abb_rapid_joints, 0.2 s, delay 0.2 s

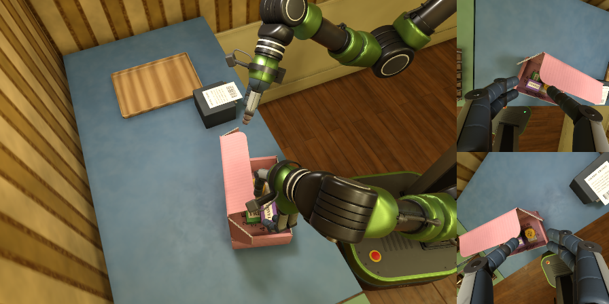R joints -6 28 99 41 -90 125, 666 -76 287, 25 13 -96, -31 -93 -21, 44, tips 0 -31 146, 12 30 147, -12 29 147. L joints 5 29 99 47 -96 119, 667 170 288, 25 -13 -96, 30 -93 20, 44, tips 0 31 145, 12 -30 147, -12 -30 147. Torso joints 639. Base. Camera 749 418 921, -3 -52 -86, -99 11 -3
T_ROB_R: MoveAbsJ [-5.7,28.4,99.4,40.6,-90.1,125.5], vmax, fine, tool0;
T_ROB_R: g_MoveTo 43.8;
T_ROB_R: Set_thumb [0.0,-31.2,145.7];
T_ROB_R: Set_index [11.5,30.0,146.6];
T_ROB_R: Set_middle [-11.5,29.4,147.1];
T_ROB_L: MoveAbsJ [4.9,28.7,99.0,47.0,-96.3,119.2], vmax, fine, tool0;
T_ROB_L: g_MoveTo 44.4;
T_ROB_L: Set_thumb [0.0,31.2,145.4];
T_ROB_L: Set_index [11.5,-30.3,147.2];
T_ROB_L: Set_middle [-11.5,-30.5,146.8];
Set_torso [638.6];
Set_base [0.0,0.0,0.0];

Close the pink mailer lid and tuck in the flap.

T_ROB_R: MoveAbsJ [-6.1,34.5,87.8,39.6,-86.4,122.7], vmax, fine, tool0;
T_ROB_R: g_MoveTo 44.3;
T_ROB_R: Set_thumb [0.0,-31.3,145.7];
T_ROB_R: Set_index [11.5,30.4,146.5];
T_ROB_R: Set_middle [-11.5,29.5,147.0];
T_ROB_L: MoveAbsJ [4.3,34.5,87.7,45.7,-92.4,116.0], vmax, fine, tool0;
T_ROB_L: Set_thumb [0.0,30.9,145.5];
T_ROB_L: Set_index [11.5,-30.9,147.2];
T_ROB_L: Set_middle [-11.5,-30.3,146.5];
Set_base [0.1,-0.1,0.0];
